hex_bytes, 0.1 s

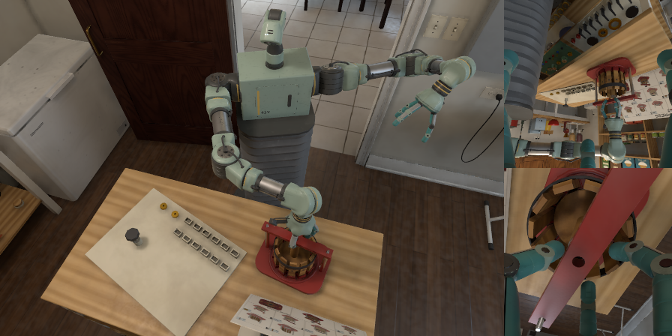R 117 1072 473, -2 100 -2, 45 2 89, 52, tips 0 -36 147, 28 17 146, -28 17 147. L 535 917 834, -52 82 -26, 76 29 -59, 142, tips 0 82 147, 71 -41 147, -71 -41 147. Base. Camera 1279, -3 81 58, 100 4 0

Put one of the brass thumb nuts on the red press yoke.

92D7C7764804800788AE28008148017F37F67FD80C7F87FD800800800800800800000800800800800800800800800800800800800
